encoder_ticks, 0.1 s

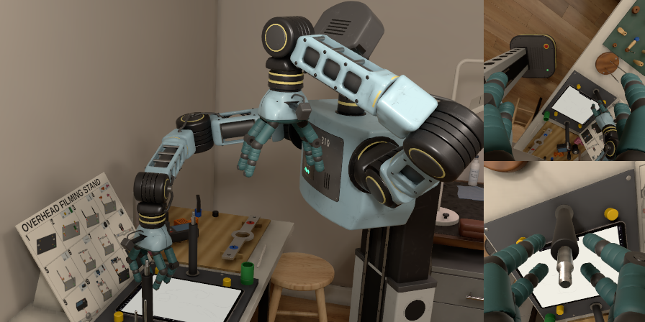R joints 81 24 -95 86 -98 81 -65, 490 -65 156, 0 0 -100, 62 -78 1, 37, tips 18 -27 131, 19 27 131, -19 26 131, -19 -26 131. L joints 153 61 -107 116 -45 111 59, 312 236 512, 0 0 -100, 100 0 0, 112, tips 19 66 131, 19 -66 131, -19 -66 131, -19 66 131. Torso joints 743. Base. Camera 695 1155 820, -31 -91 -29, -95 31 4
2973,2317,966,3031,935,2970,1313,37,18,-27,131,19,27,131,-19,26,131,-19,-26,131,3789,2742,827,3369,1532,3308,2719,112,19,66,131,19,-66,131,-19,-66,131,-19,66,131,743,0,0,2048

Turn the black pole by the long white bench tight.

2982,2319,958,3012,946,2962,916,38,18,-27,131,19,27,131,-19,26,131,-19,-26,131,3789,2742,827,3369,1532,3308,2719,112,19,66,131,19,-66,131,-19,-66,131,-19,66,131,743,0,0,2048
